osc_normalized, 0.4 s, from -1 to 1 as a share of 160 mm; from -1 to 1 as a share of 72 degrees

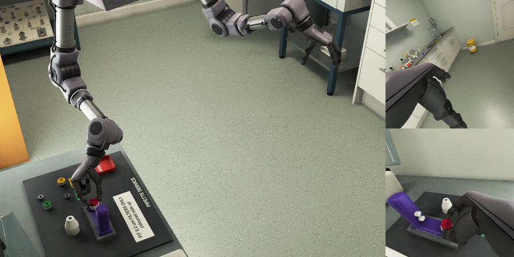R 415 -458 851, 61 -9 -79, -27 -96 -9, 11, tips 14 27 124, 22 63 125, 5 44 71, -11 40 64, -27 38 57. L 577 429 1061, 13 -4 -99, -86 -50 -9, 96, tips 15 12 123, 26 -105 124, 5 -106 125, -16 -106 122, -40 -102 103. Base. Camera 1515 -968 1990, -61 52 -60, 66 75 -2

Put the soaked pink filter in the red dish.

[-0.101, 0.075, 0.143, 0.000, 0.003, 0.035, 1.00, 0.000, 0.000, 0.000, 0.000, 0.000, 0.000, 0.000, 0.000, -0.018, 0.000, 0.000, -0.016, 0.000, 0.000, -0.007, 0.000, 0.000, 0.000, 0.000, 0.000, 0.000, -1.00, 0.000, 0.000, 0.000, 0.000, 0.000, 0.000, 0.000, 0.000, 0.000, 0.000, 0.000, 0.000, 0.000, 0.000, 0.000, 0.000, 0.000, 0.000]
